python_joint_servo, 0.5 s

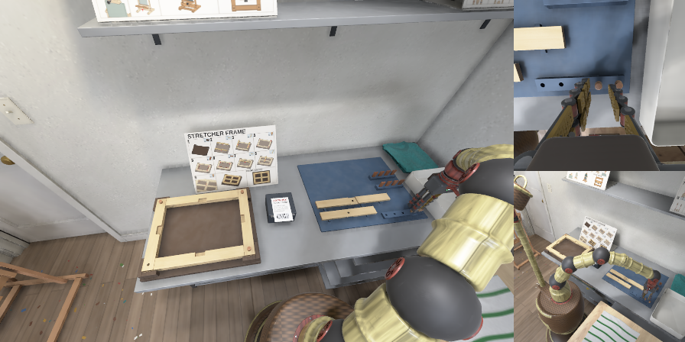R joints 48 32 23 67 0 58 -55, 506 -518 875, 0 1 -100, 13 -99 -1, 32. Torso joints 125. Base. Camera 56 184 1615, 66 0 -75, -1 -100 0
arm.servo_j([0.830, 0.559, 0.404, 1.163, 0.003, 1.017, -0.958])
arm.gripper.move(0.032)
torso.move(0.125)
base.move(0.000, 0.000, 0.000)

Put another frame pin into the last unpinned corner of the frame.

arm.servo_j([0.827, 0.568, 0.411, 1.163, -0.003, 0.999, -0.952])
